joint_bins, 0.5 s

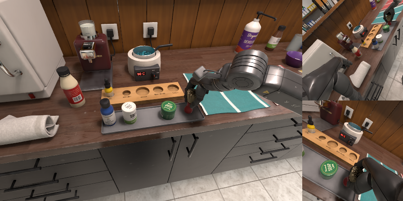R joints 76 67 -59 125 -114 76 -121, 456 -238 967, -1 18 -98, 100 1 -1, 15, tips 15 30 125, 24 59 125, 6 61 126, -10 41 57, -22 41 52. L joints 127 82 -75 115 109 -93 12, 352 336 1153, 0 0 -100, -88 47 0, 96, tips 15 12 123, 21 -106 124, 4 -106 125, -13 -107 122, -28 -104 102. Torso joints 239. Base. Head -11 39. Camera 120 -17 1331, 70 -15 -70, -20 -98 2

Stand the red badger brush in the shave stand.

151 100 133 103 138 153 123 0 128 128 128 128 128 128 128 128 128 128 128 128 128 128 128 128 128 128 128 128 128 128 255 128 128 128 128 128 128 128 128 128 128 128 128 128 128 128 128 128 128 128 128 128
